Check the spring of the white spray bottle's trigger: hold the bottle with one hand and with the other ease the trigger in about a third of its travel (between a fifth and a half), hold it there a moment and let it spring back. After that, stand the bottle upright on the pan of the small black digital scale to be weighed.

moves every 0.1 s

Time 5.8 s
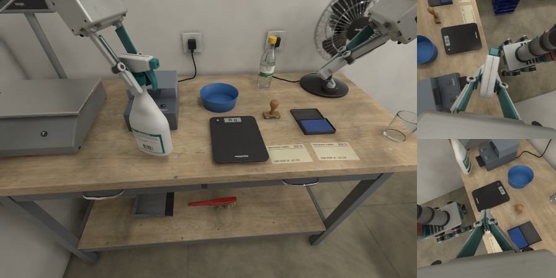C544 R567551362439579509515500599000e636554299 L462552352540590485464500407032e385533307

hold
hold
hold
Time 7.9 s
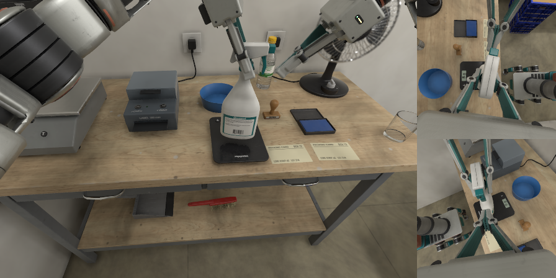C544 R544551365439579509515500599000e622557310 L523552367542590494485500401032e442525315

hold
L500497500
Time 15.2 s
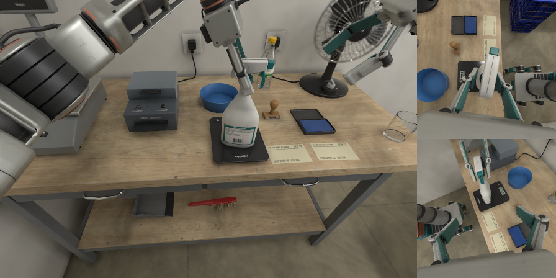C544 R569546360439579509515500599144e637552299 L524561367543590494485500401060e440534317

hold
hold
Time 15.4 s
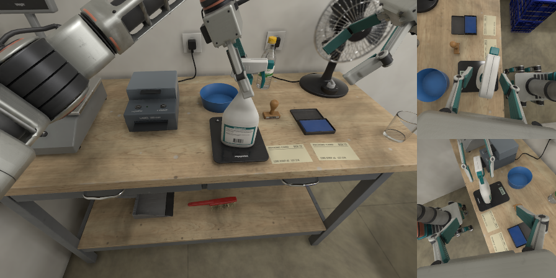C544 R569546360439579509515500599144e637552299 L524561367543590494485500401075e440534317

L498497500500500500507
L496491501
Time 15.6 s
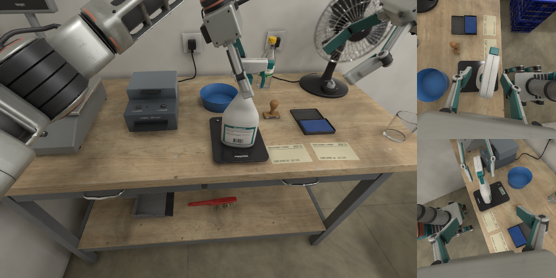C544 R569546360439579509515500599144e637552299 L524561367543590494485500401082e440534317

L490479502500500500517
L485466502
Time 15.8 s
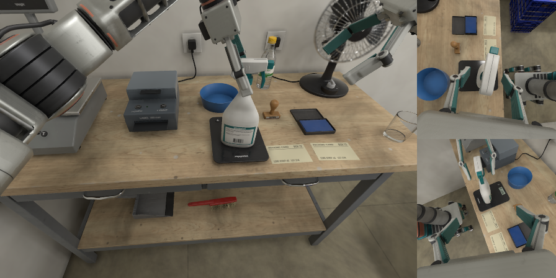C544 R569546360439579509515500599144e637552298 L523559367543590494485500401086e439532316

L479456502500500500524
R500500500 L477450503
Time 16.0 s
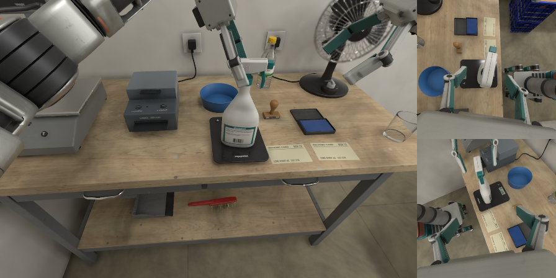C544 R569546360439579509515500599144e637552299 L519551368543590494485500401113e438526316

L476448503500500500525
L476449503
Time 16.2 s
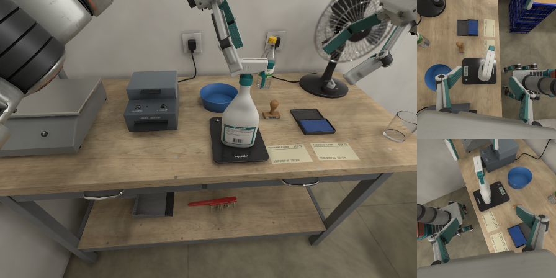C544 R569546360439579509515500599144e637552298 L515542368543590494485500401132e438519314

L479455502500500500512
L484466502
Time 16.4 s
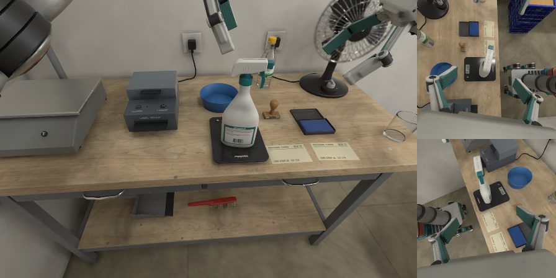C544 R569546360439579509515500599144e637552299 L511534369543590494485500401144e438513312

L490478501
hold
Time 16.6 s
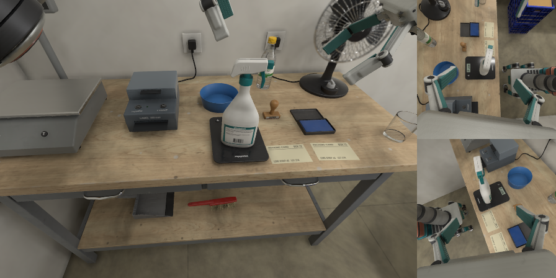C544 R569546360439579509515500599144e637552299 L509529369543590494485500401144e440509311

hold
hold
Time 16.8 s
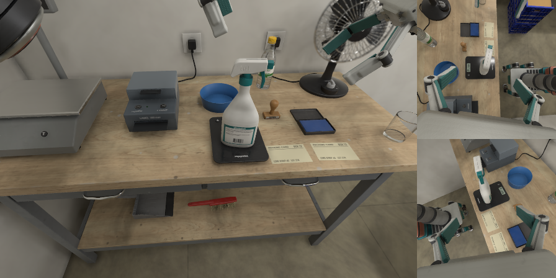C544 R569546360439579509515500599144e637552299 L508528369543590494485500401144e440508310

hold
hold
